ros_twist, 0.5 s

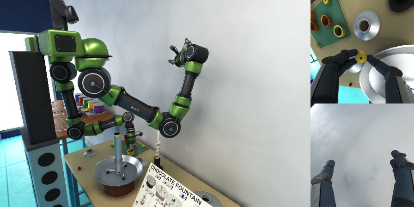R 566 -245 825, 62 73 29, 33 -58 75, 126, tips 0 -75 146, 12 74 147, -12 74 147. L 393 1 169, 15 28 -95, -34 -89 -32, 19, tips 0 18 145, 12 -18 146, -12 -18 146. Base. Camera -207 -907 810, 65 71 -28, 74 -67 2

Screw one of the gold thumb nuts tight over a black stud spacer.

right_twist: {linear: {x: 0.000, y: 0.000, z: 0.000}, angular: {x: 0.00, y: 0.00, z: 0.00}}
right_gripper: {position: 0.126}
right_thumb: {thumb_x: 0.000, thumb_y: 0.000, thumb_z: 0.000}
right_index: {index_x: 0.000, index_y: 0.000, index_z: 0.000}
right_middle: {middle_x: 0.000, middle_y: 0.000, middle_z: 0.000}
left_twist: {linear: {x: -0.117, y: -0.087, z: 0.006}, angular: {x: -0.47, y: 0.19, z: 1.26}}
left_gripper: {position: 0.004}
left_thumb: {thumb_x: 0.000, thumb_y: 0.000, thumb_z: 0.000}
left_index: {index_x: 0.000, index_y: 0.000, index_z: 0.000}
left_middle: {middle_x: 0.000, middle_y: 0.000, middle_z: 0.000}
cmd_vel: {linear: {x: 0.000, y: 0.000}, angular: {z: 0.000}}
